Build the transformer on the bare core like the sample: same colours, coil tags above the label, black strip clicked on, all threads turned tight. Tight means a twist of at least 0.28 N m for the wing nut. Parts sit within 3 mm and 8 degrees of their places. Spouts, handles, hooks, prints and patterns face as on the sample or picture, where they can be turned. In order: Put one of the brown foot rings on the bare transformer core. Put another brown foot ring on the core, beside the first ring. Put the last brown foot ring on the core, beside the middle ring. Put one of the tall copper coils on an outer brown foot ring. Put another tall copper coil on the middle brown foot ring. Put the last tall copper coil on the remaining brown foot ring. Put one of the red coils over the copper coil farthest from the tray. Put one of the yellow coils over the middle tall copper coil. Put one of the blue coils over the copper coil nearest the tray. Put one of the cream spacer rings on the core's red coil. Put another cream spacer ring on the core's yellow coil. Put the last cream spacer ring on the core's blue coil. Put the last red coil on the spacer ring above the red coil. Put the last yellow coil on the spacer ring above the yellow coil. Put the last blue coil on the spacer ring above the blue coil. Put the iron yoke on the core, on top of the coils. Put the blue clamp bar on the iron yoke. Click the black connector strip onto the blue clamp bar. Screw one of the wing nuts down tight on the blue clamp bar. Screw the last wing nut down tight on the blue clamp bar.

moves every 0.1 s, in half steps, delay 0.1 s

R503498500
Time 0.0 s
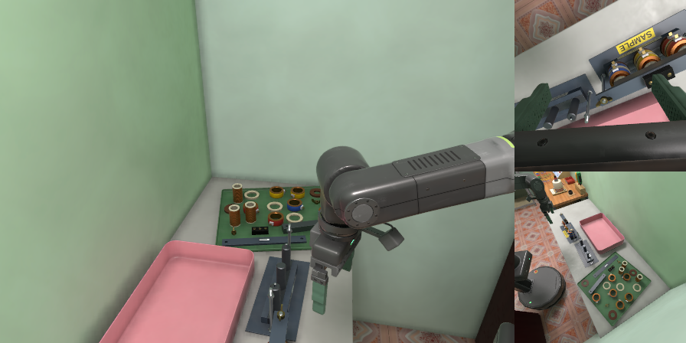C528 R532629371500600500445500417110e617536358

B505499503
B517496510
B532492520
B545489528
R496502505 B553487532
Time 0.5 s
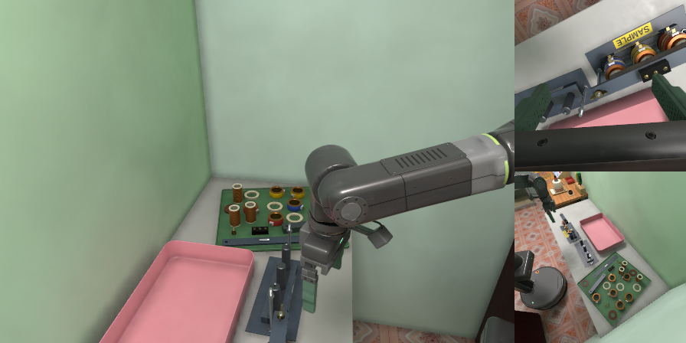C528 R523628373500600500449500414110e609536365

B553487532
B546489529
B533492522
B518496512
B507496505
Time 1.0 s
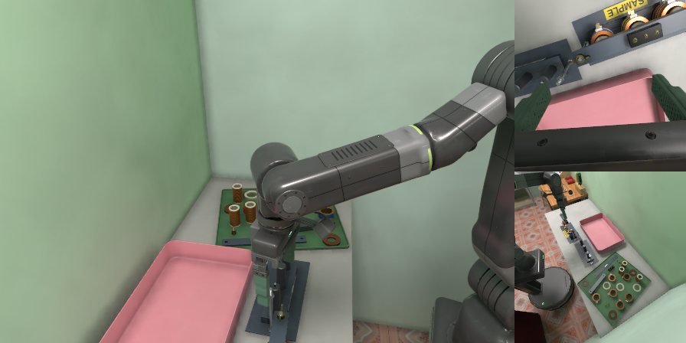C528 R506629377500600500457500410110e593536376

B506489507
B513477514
B522466521
B529458527
B534452532
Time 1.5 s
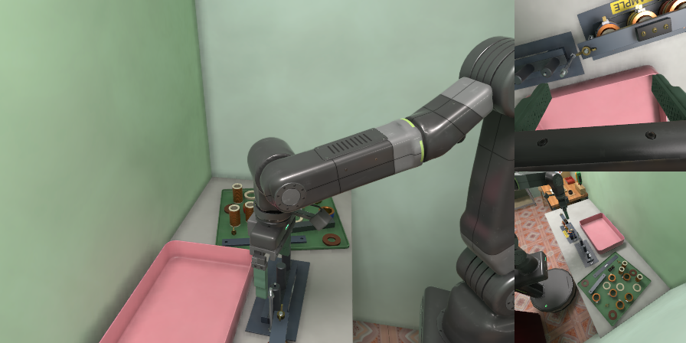C528 R505628385500600500462500407110e591536389

B536449534
B536448534
B534450532
B531455530
B526462525
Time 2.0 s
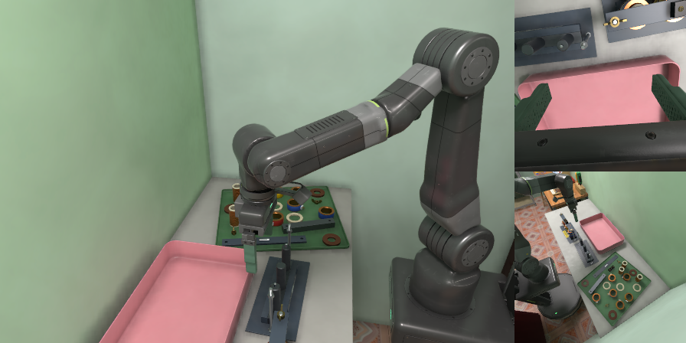C528 R498628401500600500474500403110e583536415

B519472519
B512482512
hold
hold
hold
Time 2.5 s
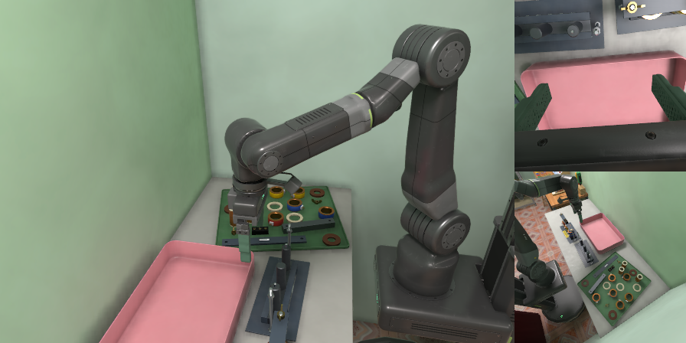C528 R495628405500600500478500402110e580536423

hold
hold
hold
hold
R502496503
R510482515502494499500
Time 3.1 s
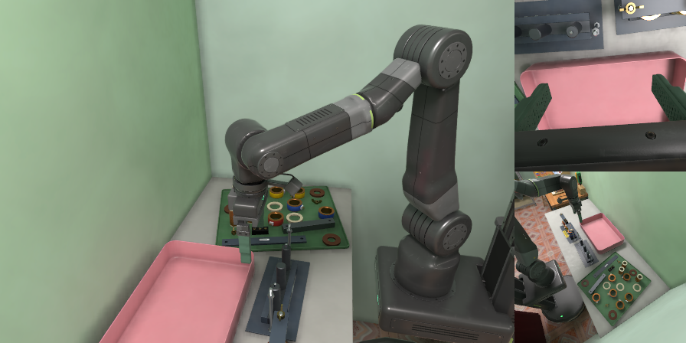C528 R495628405500600500478500402110e580536422

R525470531506486498500
R543482557511474495500
R558506581516466491460
R565526591518462487460
R565534591517460486460
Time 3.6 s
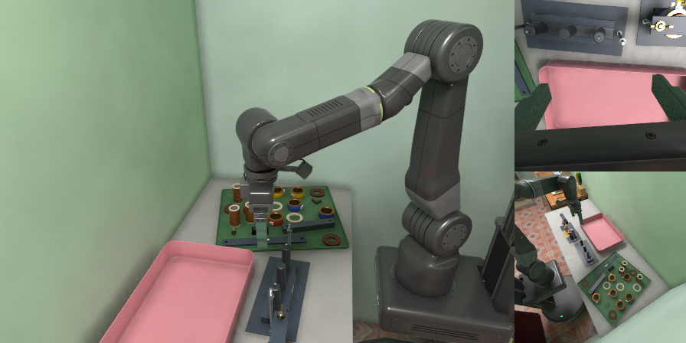C528 R505626418504599509499509400110e588534427

R563540588517460486500
R563544588517462486500
R561546586516464484475
R560548585514464482500
R559550583513464481500
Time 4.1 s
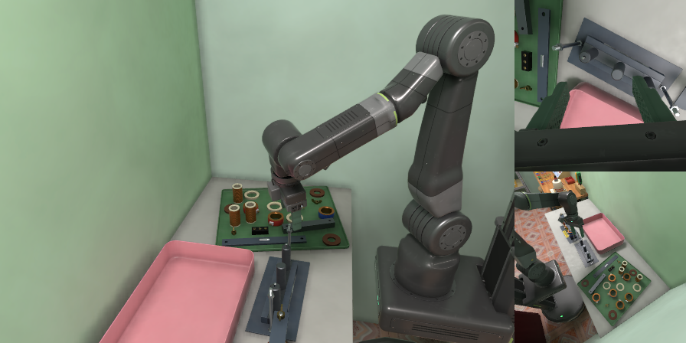C528 R522638442512596526535520409069e593533430

R561550582512466482500
R560552580512466482500
R558554581512468479500
R557556580512468479500
R556558578511468477500
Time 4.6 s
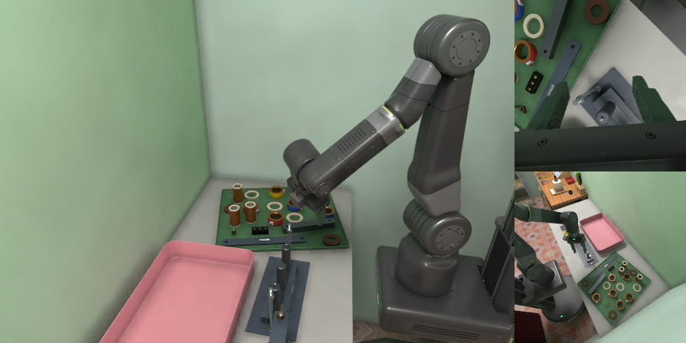C528 R537652463518590540565519427069e589534432

R555560577509470479500
R552564576509472479500
R551568574509474479500
R549570568509474479500
R544574562508476480500
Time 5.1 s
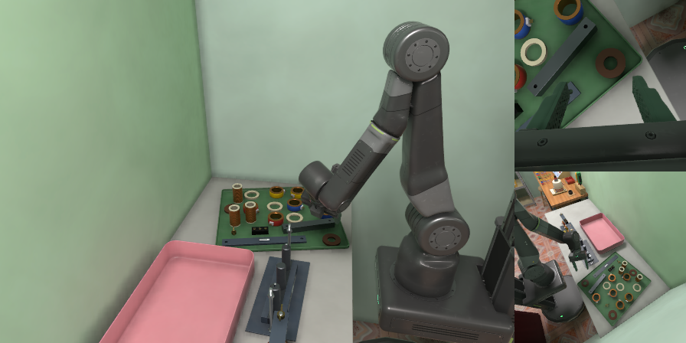C528 R552669484524582553585509448069e569539439

R538578554506480481500
R526570533504488488500
R513554515501494494500
R505528504
R501510502
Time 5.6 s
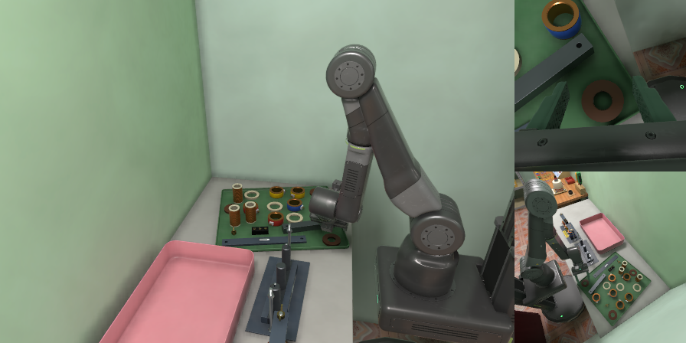C528 R559685493527577559591500459069e550551453

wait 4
R502498499
hold
hold
hold
R499510496
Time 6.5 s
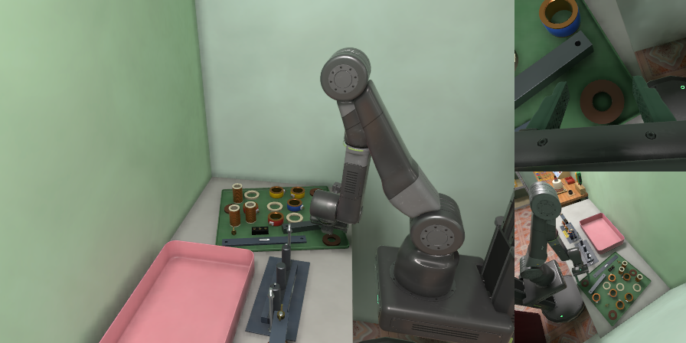C528 R559687493526577559591500460069e549552455

R497524492
R498536494
R500538497
R502530499
R500520500501500502460
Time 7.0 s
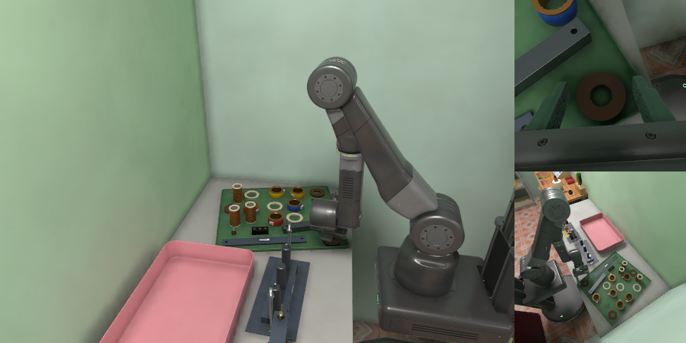C528 R558694492526577559591500459069e540560459

R500512500501500502460
R502506499500500500460
R502502499
R502502499500500500490
R502502499498500501490
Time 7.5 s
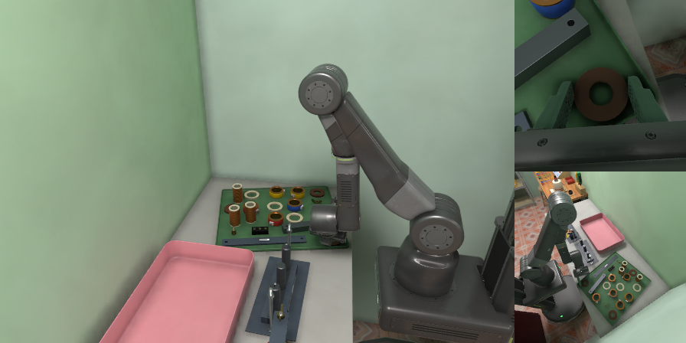C528 R558696492526576559591500459059e538562461

R502502499498500501490
hold
R500502500500500500500
hold
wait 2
R502476499
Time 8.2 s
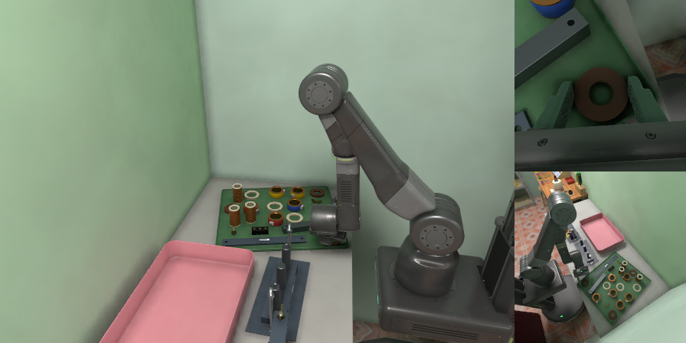C528 R558696492526576559591500459059e538561461

R498448494498502501500
R489424481498512504500
R477418465495520506500
R466422446493530510500
R458430431491538511500
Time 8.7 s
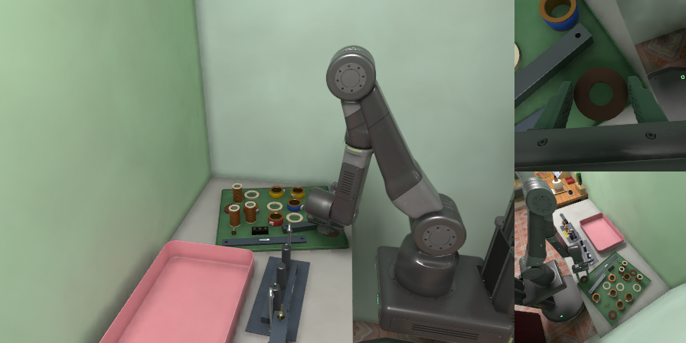C528 R556683489528579555588502453059e553548446

R454440422490544510500
R452448416489546508500
R449456414489548505500
R447460412491552504500
R445464412491554501500
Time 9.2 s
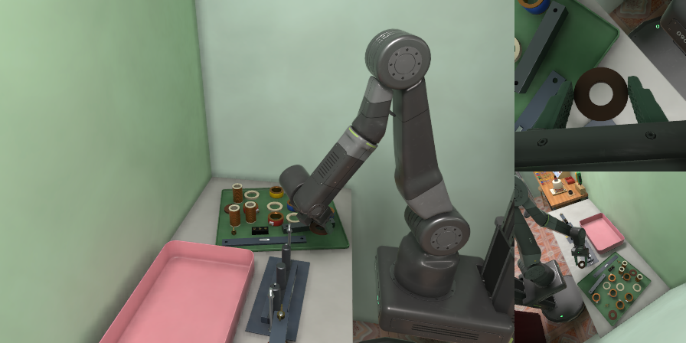C528 R541666466539586533560503420059e568539432

R445466412492554499500
R443472410495554496500
R443476410497556492500
R442480409497556490500
R441484410498556487500
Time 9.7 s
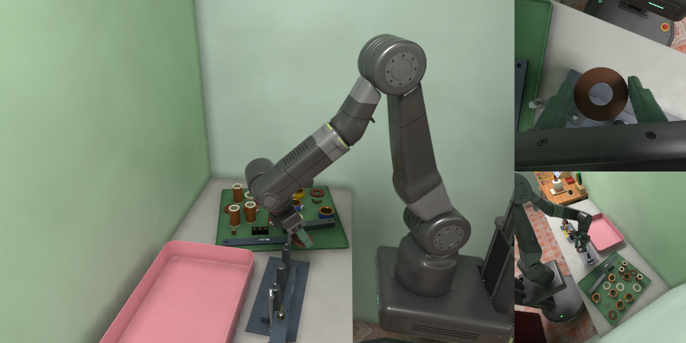C528 R526658441550586506516498401059e561543428

R441494410500556483500
R442504411502554482500
R451528424502546482500
R465552444502536486500
R481560470501522492500
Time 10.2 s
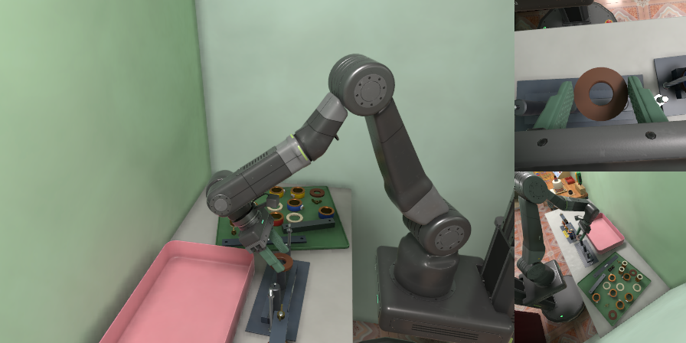C528 R511660418560578481471499404059e544553424

R494554492
R501532502
R502512503
hold
hold
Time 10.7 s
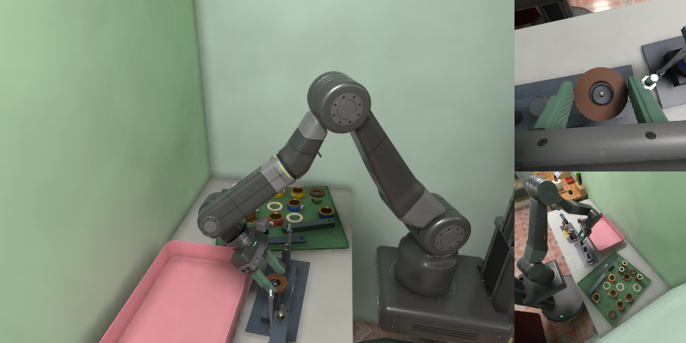C528 R509669416560577478465500406059e539557423

hold
hold
R502500503
hold
hold
R503498500
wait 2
R502500499500500497500
R502502496
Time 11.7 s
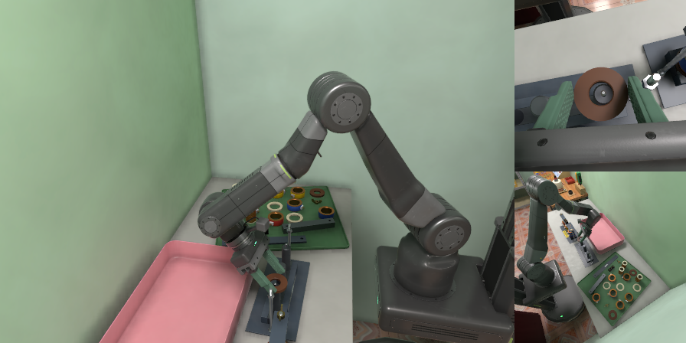C528 R509669416560577478465500406059e539557424

R502506496
R502506499
R501510502
R501512502
R503522500
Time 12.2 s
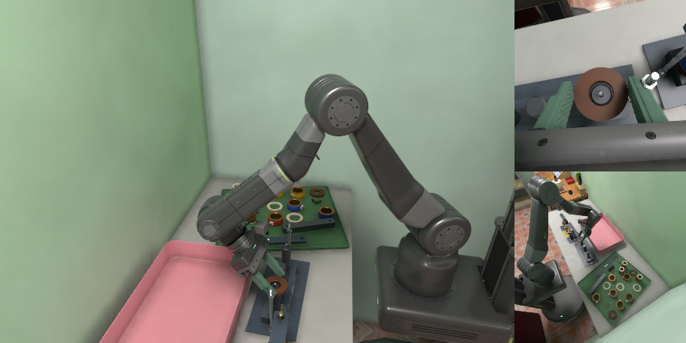C528 R509671416561576478465501406059e538559423

R503532500
R503544500
R501550502
R503552500
R503550500
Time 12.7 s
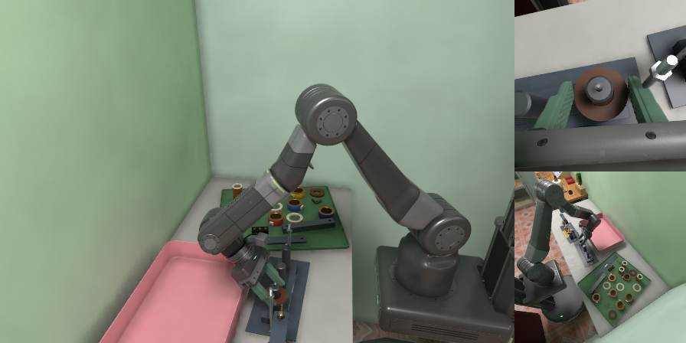C528 R509682416561576478465501406059e531565422

R502538499
R501526502
R501514502
hold
hold
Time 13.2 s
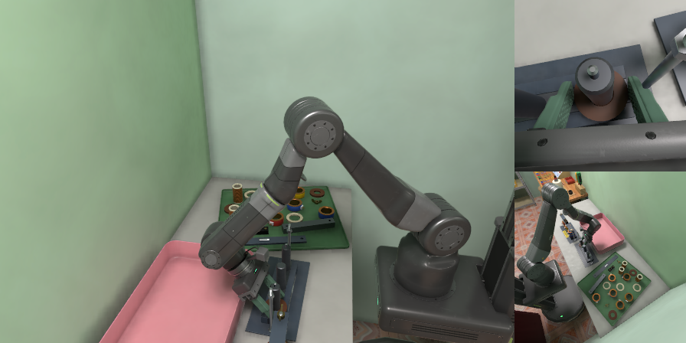C528 R509690415561576478465500406059e527569421

R503500500500500500510
R503500500500500500505
hold
hold
hold
hold
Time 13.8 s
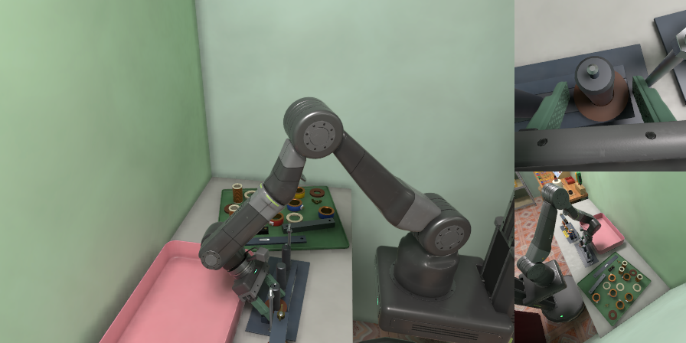C528 R509690415561576478465500406066e527569421

hold
hold
R501470502
R501440502
R503412500
R503398500
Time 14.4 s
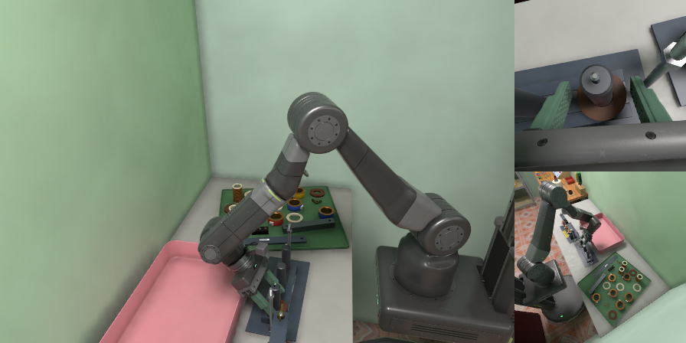C528 R509682416561576478465501406064e533563422

R501390502
R500392507500498500500
R493400527498494504500
R485416558499488506508
R477440585497482507500
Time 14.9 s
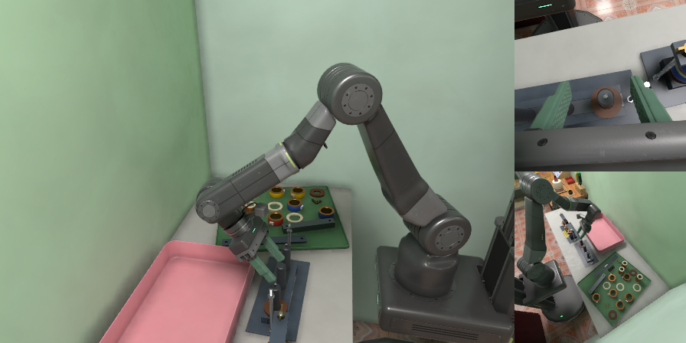C528 R508655419560577480468500405064e547551427

R473462600499480508500
R472480609499478508500
R470492610499476508500
R470500610499474508500
R470506610500474510500
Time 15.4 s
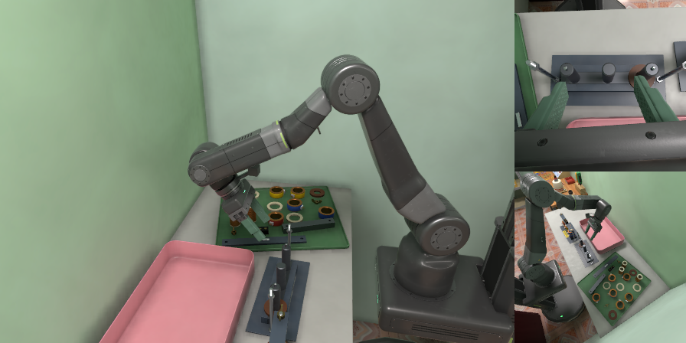C528 R500647447557582489487496401072e545552436

R471512611501474509500
R471516611502476506500
R470520610502476506500
R469524608502474506500
R471526607502474506500
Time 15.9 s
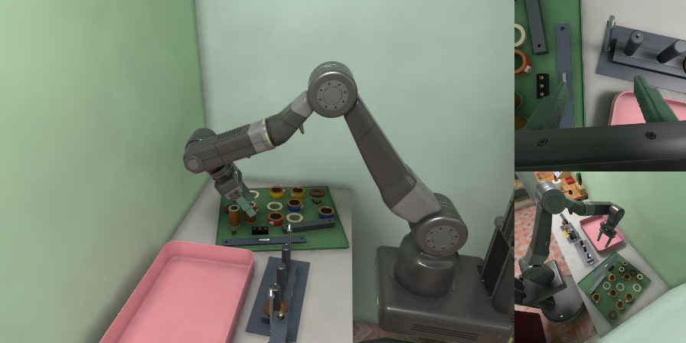C528 R493650473553585500508496400072e539557445

R471530607501474504500
R471534607501474504500
R469538605502474503500
R470540602502476503500
R470544600502476503500
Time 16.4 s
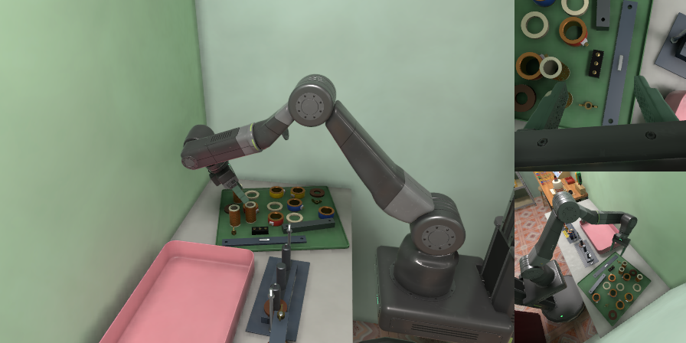C528 R484659504548587514532497405072e529570459

R472550599502476503500
R472554596504476502500
R473562593504476502500
R475568586503478500500
R479578574503482500500
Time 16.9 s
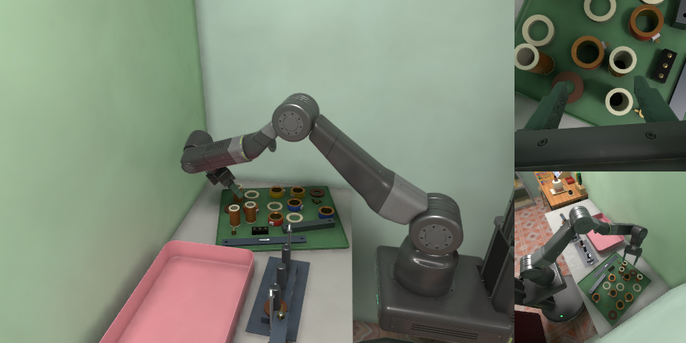C528 R477671527543587524550499413072e523582468

R483582559503486500500
R488574535503490500500
R496558515
R500532503
hold
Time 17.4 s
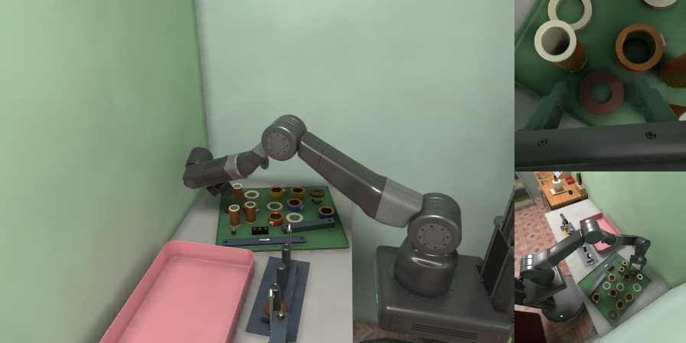C528 R474691541541586529559500419072e517599476

hold
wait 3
R502498496
hold
hold
hold
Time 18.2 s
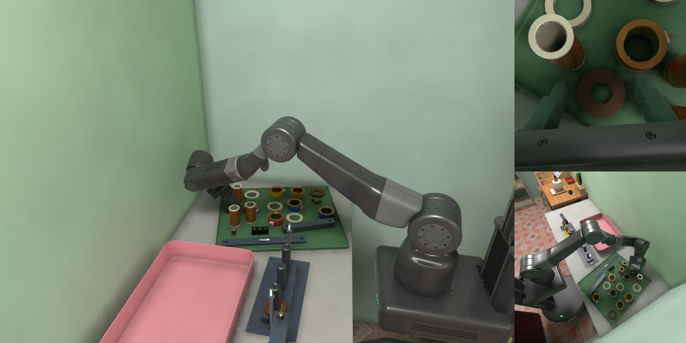C528 R474691541541586530559500419072e517599476

R500510497
R500522497500498500500
R502524499
R502518499500500500460
R502510499501500502460
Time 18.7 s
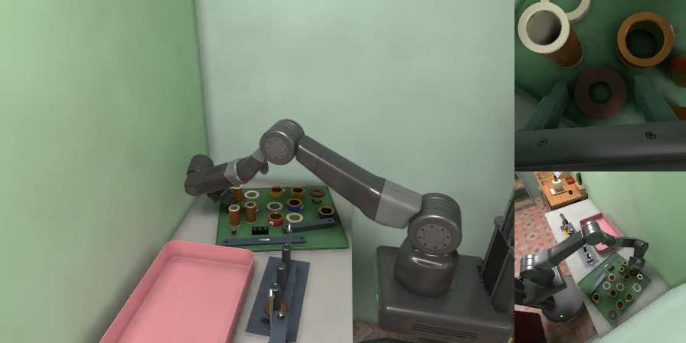C528 R474696540541586530559500419072e516602476

R502506499501500502460
R502500499
R502498499500500500460
R502498499500500500490
R502498499500500500490
R502498499500500500490
hold
